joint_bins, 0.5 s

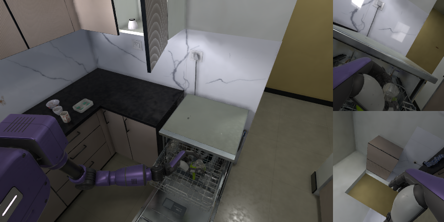R joints 38 33 -15 137 -133 48 -68, 651 -106 1442, 12 98 18, 99 -13 2, 168, tips 26 -19 216, 37 182 218, 7 183 219, -22 184 213, -49 181 180. L joints 3 12 11 87 -52 -28 134, 829 694 723, 92 -2 -40, -9 -98 -16, 55, tips 26 -41 217, 41 -121 219, 10 -123 220, -18 -75 98, -39 -73 89. Torso joints 489. Camera 680 -138 1949, -8 76 -65, 100 8 -2

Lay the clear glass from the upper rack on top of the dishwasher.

128 128 128 128 128 128 128 255 128 128 128 128 128 128 128 128 128 128 128 128 128 128 128 124 127 127 135 130 124 126 60 128 128 128 128 128 128 128 128 128 128 128 128 128 128 128 128
